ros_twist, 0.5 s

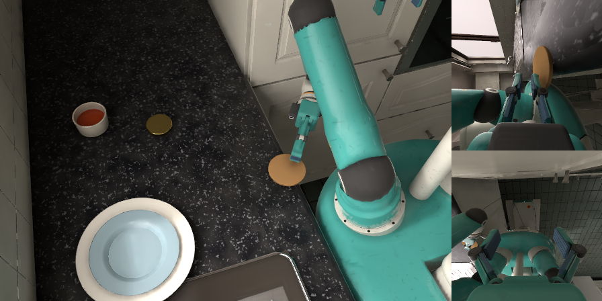R 430 -61 233, 0 0 -100, 0 -100 0, 96. L 218 264 38, -79 59 -20, 17 -10 -98, 17. Camera -282 608 859, 55 -18 -81, -30 -95 1

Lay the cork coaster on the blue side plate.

right_twist: {linear: {x: 0.000, y: 0.000, z: 0.000}, angular: {x: 0.00, y: 0.00, z: 0.00}}
right_gripper: {position: 0.096}
left_twist: {linear: {x: 0.031, y: -0.066, z: -0.035}, angular: {x: 0.19, y: 0.22, z: -0.59}}
left_gripper: {position: 0.026}
